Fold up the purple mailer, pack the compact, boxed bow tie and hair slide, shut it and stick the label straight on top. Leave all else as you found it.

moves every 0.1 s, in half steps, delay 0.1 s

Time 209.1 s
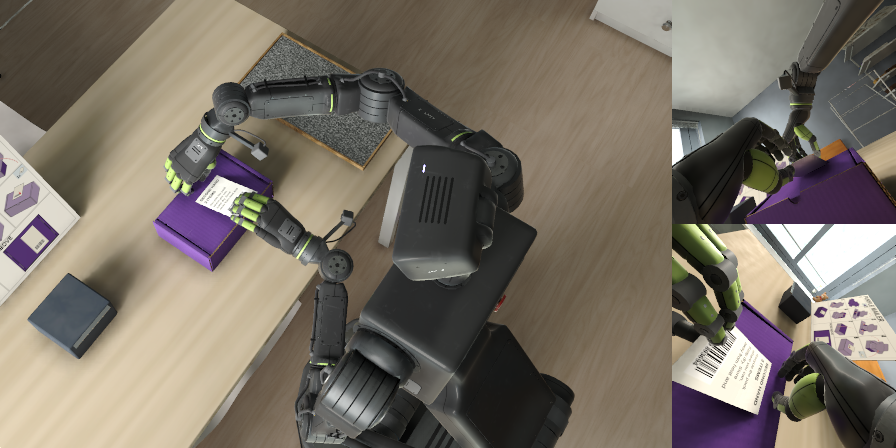C565 R446864436487599510433499426023t515530623i521566624m504569625r487570621l472572609e539821465 L473854420422541548537591483014t514466624i521438626m504437625r488437622l473435610e514876318

R504530504 Lt500503501i500506500m500504501r500505500l500506500
R504524504 Li500506500
R504520502 Lt501501500i500507499m500505500r500505500l500506500
R504516502 Li500507499m500506499r500505500l500506500
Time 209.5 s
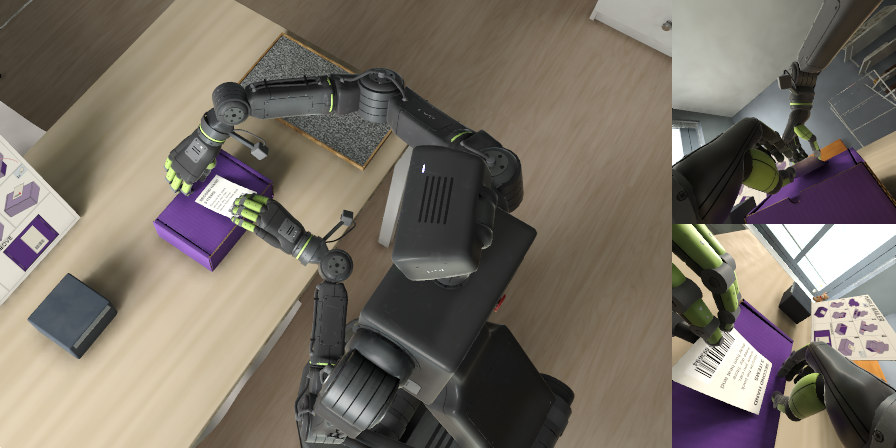C565 R446864437487599510433499426023t516530623i521566624m504569625r487570621l472572609e539821466 L472854420422541548537591483012t514469624i521443626m504440626r488441622l473440610e514876318

R504512502 Lm500506500r500505500l500506500
R504508502 Lm500505500r500505500
L496490502m500505500r500504500e490498503
L492478506t500495499m501500499r500506500l500504499
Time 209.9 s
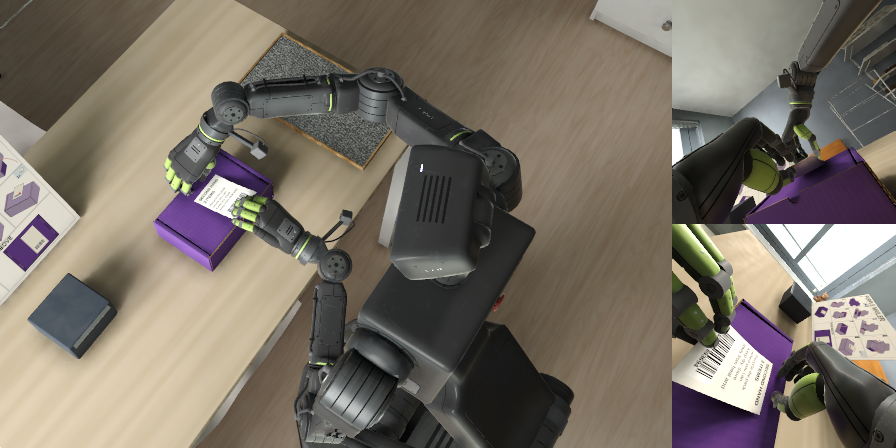C565 R446864437488599510433499426023t516530624i521567625m504569625r487570621l472572609e539821466 L472854420422541548538591483006t515469624i521449625m504447626r488447622l473446610e514876318

L488472507t501490498i499503499m501500499
L485472509t501486496i499506497m501500498
R504500502 L483470511l500501500
R502488502 L485470511t501491497i499506498m500503499r500501500l500502500
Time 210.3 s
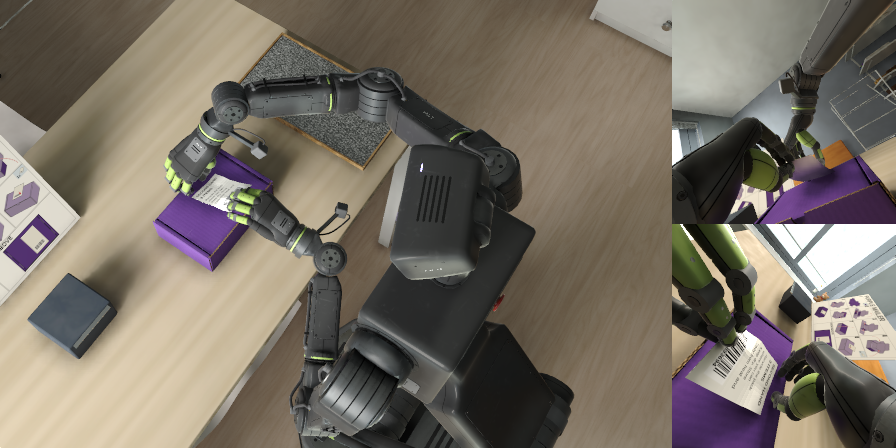C565 R446863437488599510433499426024t516529624i521567625m504569625r487570621l472572609e539820466 L469848422422541548538591483000t516462623i521451624m505447624r488452622l473450609e512875321

R502476502e500482506 L483474509
R504468504t500498500 L483478511i499507498
R507470510 L479486513m500503499
R507480510 L481494511t501491497i500507497
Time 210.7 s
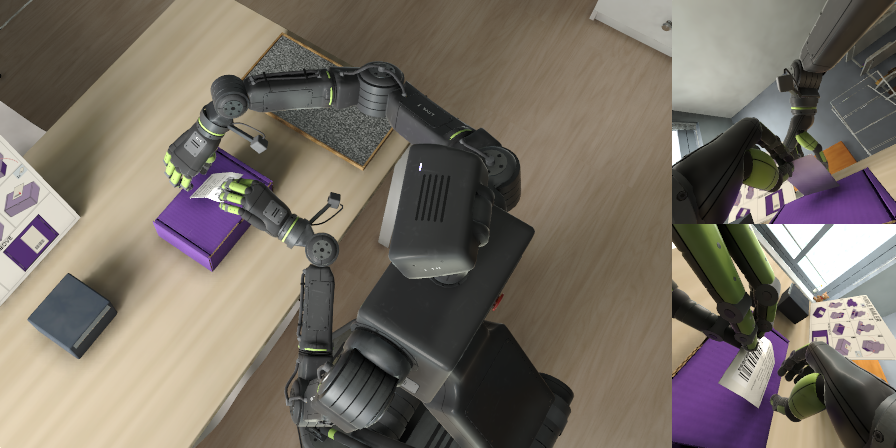C565 R446859438488599510433500426029t515525624i521569625m504569625r487570621l472572609e539818467 L465844425422541548538591483000t515462623i520451625m504448624r487453622l473451609e510874325

hold
hold
R502498498
L502498498m500503499
